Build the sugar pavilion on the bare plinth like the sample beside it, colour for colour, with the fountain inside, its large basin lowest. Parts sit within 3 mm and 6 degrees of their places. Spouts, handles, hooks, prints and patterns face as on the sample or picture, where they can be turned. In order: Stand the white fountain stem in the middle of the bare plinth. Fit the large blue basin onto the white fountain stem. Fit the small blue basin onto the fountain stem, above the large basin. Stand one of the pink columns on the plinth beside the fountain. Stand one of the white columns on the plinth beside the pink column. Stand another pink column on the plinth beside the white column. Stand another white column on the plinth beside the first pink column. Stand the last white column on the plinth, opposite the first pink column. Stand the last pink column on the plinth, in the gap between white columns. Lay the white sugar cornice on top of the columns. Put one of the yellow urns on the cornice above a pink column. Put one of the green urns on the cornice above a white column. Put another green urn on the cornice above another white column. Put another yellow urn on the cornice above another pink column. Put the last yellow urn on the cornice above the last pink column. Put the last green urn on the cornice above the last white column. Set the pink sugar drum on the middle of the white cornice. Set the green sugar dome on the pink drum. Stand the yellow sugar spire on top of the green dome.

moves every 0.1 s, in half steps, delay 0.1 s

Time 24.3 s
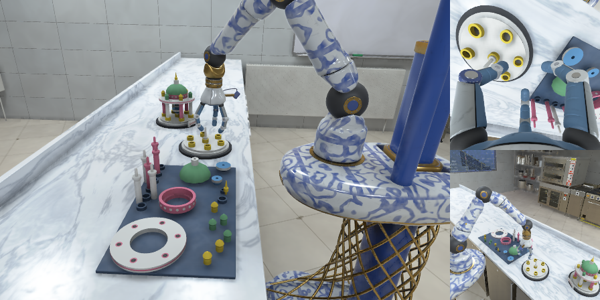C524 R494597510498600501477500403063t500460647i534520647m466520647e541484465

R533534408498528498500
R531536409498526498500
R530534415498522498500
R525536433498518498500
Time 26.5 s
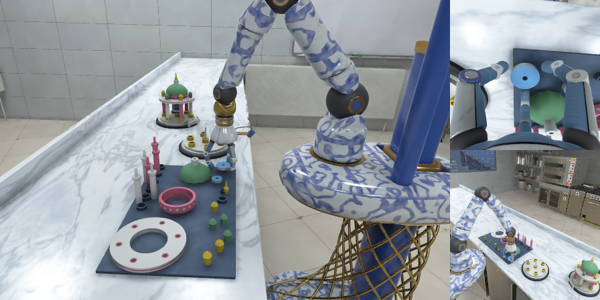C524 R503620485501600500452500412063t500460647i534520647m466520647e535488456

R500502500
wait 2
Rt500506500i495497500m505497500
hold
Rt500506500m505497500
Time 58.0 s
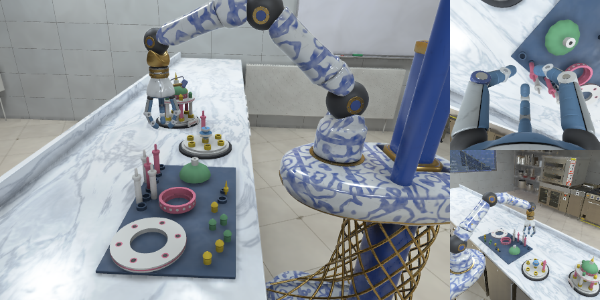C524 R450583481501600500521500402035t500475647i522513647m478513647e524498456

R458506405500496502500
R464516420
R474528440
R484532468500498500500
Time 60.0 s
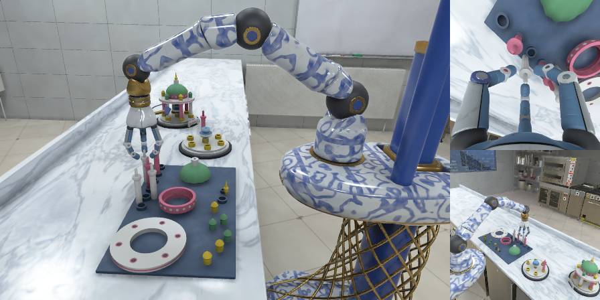C524 R442601463501600499523499403035t500475647i522513647m478513647e516510448

R500520500
R500508500
R500502500
hold
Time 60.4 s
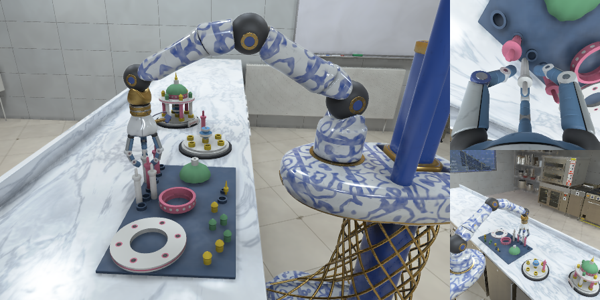C524 R442605463500600499523499403035t500475647i522513647m478513647e516511448

hold
Rt500503500i497498500m503498500
Rt500506500i495497500m504497500
Rm504497500
Rt500506500i495497500m505497500
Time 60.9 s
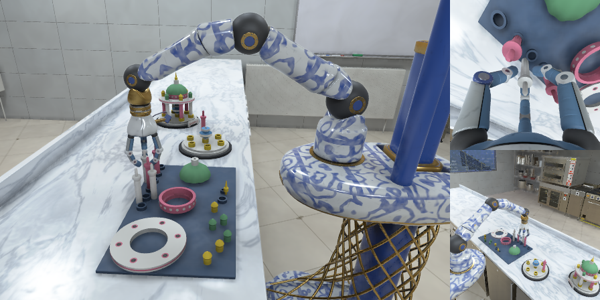C524 R442605463500600499523499403026t500480647i518511647m481511647e516511448

Rt500506500i495497500m505498500
Rt500505500i495497500m505498500
Rt500506500i495497500m505497500
Rt500506500i495497500m505497500
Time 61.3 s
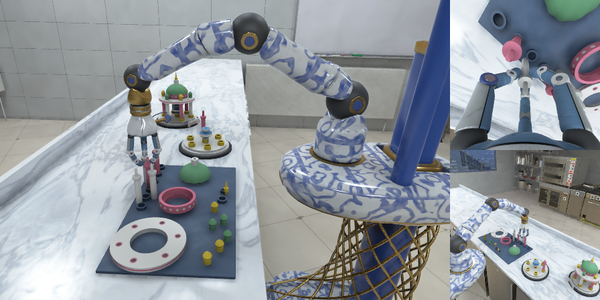C524 R442605463500600499523499403015t500486647i514508648m486508647e516511448

Rt500503498i496497497m504497497
Rt500504497i493496496m507496496
Rm506496496
hold
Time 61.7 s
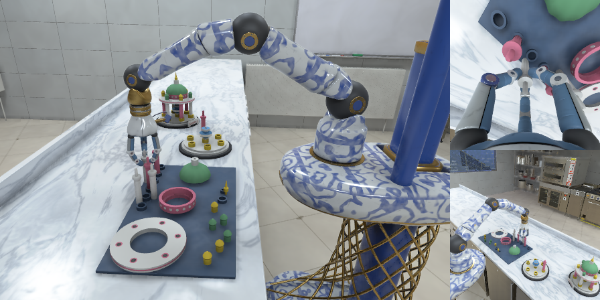C524 R442605463500600499523499403013t500486647i513507647m487508647e516511448

hold
R500486500
R500470500
R500442500
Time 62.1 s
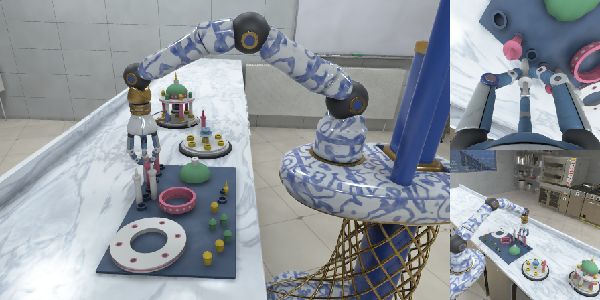C524 R442602463500600499523499403013t500486647i513507647m487508647e517510449

R502418500
R504398503
R509394509
R520402531
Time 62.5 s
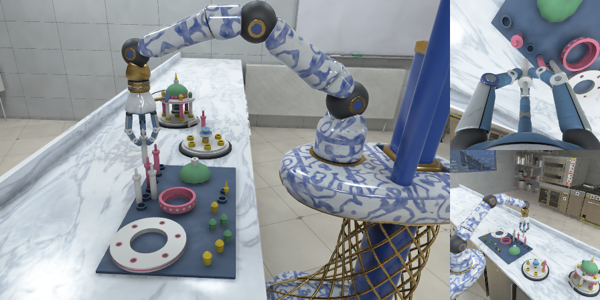C524 R443582464500600499523499403013t500486647i513507647m487508647e521502450

R535422553500502500500e534458517
R550454576500504500500e535458521
R559484589500504498500e535460527
R562502595500506498500e532466533
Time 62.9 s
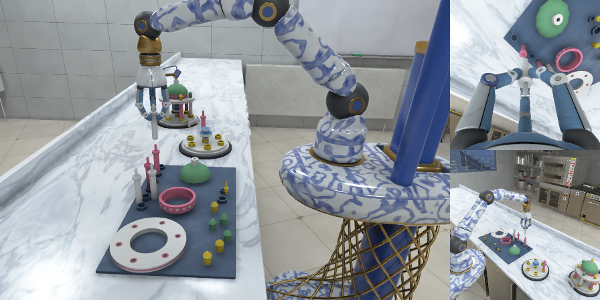C524 R452572478500600499521499402013t500486647i513507647m487508647e529493455

R562508593e530472532
R562510593500504500500e526478532
R562510593500506500500
R562510593500506498500
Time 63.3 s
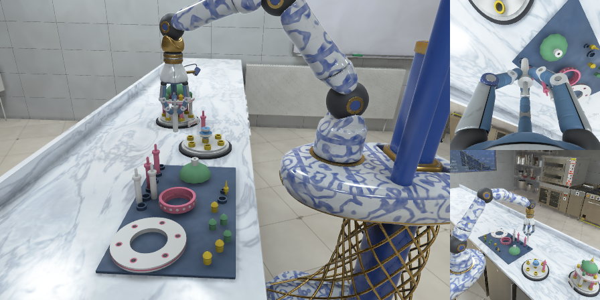C524 R465574498499600499517499402013t500486647i513507647m487508647e535488462

R562510593500504498500
R562510593500504500500
R562510593500506500500
R562510593
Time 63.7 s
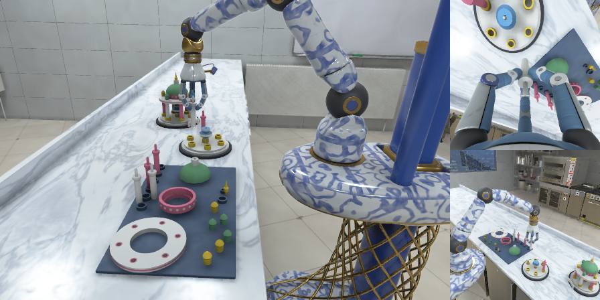C524 R479576518499600498514498401013t500486647i513507647m487508647e539486470

R562512593500504498500e503504535
R562514593500506498500
R558520591502506500500
R552538580502504500500
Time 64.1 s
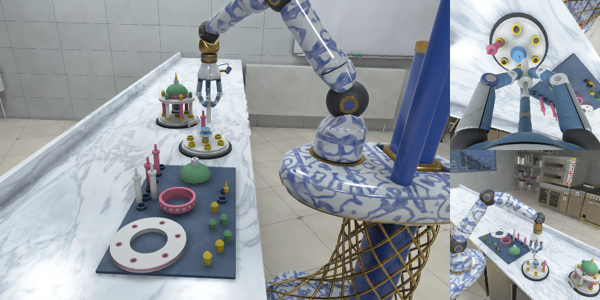C524 R492579537500600498510498401013t500486647i513507647m487508647e540487479

R542556562
R525562538500502500500
R512558518
R505542507502502500500
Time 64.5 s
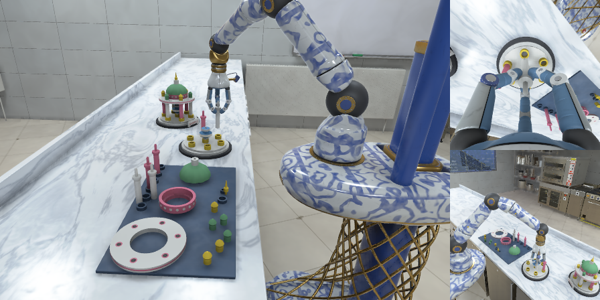C524 R498592547500600498509498400013t500486647i513507647m487508647e537492486

R502526502
R500512500
hold
hold
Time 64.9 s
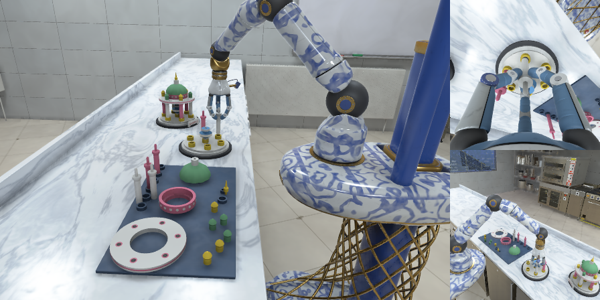C524 R498595547500600499508499400013t500486647i513507647m487508647e536493487

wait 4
R498500498500500498500i493498496m505497497
R498504498501500496500
R498508498501500496500
R498510498
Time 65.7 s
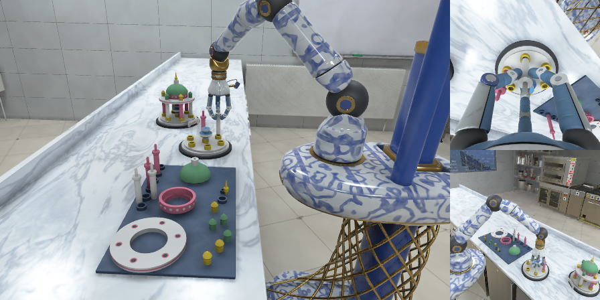C524 R498596547501600499508499400013t500486647i512508646m486508647e535494487

R500508498
R500508500
R500510500
R500500500
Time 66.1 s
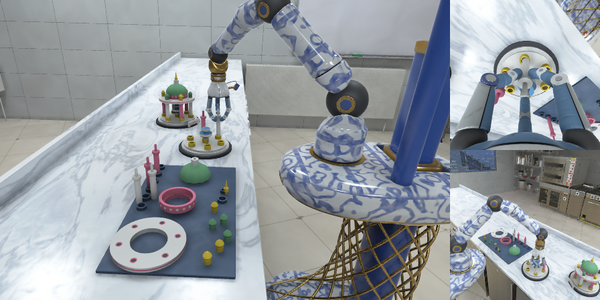C524 R498597546502600499508499400013t500486647i512508646m486508646e535494487

hold
Ri495497498
hold
hold
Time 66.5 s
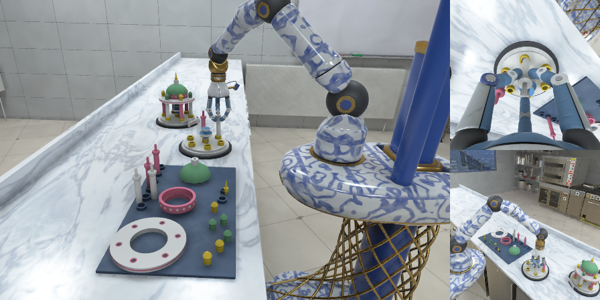C524 R498597546502600499508499400013t500486646i512508646m486508646e535494487

hold
R500496500
R500492500
R500492500
R500494500
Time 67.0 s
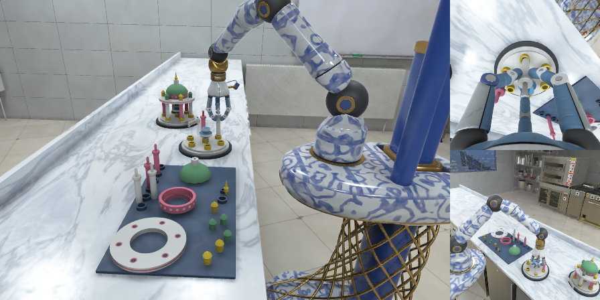C524 R498596546502600499508499400014t500486646i513508646m486508646e535494487

R500496500
hold
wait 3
R500500500
R500502500502500502500
